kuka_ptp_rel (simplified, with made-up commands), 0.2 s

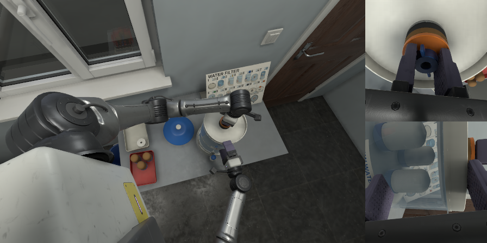R joints 11 5 -37 70 101 -40 -9, 447 82 1056, 27 95 -17, 5 17 98, 94. L joints 27 18 -31 93 29 -106 156, 506 182 1136, 0 1 -100, -83 -56 0, 25. Torso joints 696. Base. Head 60 69. Camera 188 48 1820, 18 31 -93, 87 -50 0

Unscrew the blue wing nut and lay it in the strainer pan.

L: PTP_REL {A1 -1.82, A2 -2.95, A3 4.20, A4 0.26, A5 -4.26, A6 -1.82, A7 12.70}
L: GRIP(16.2)
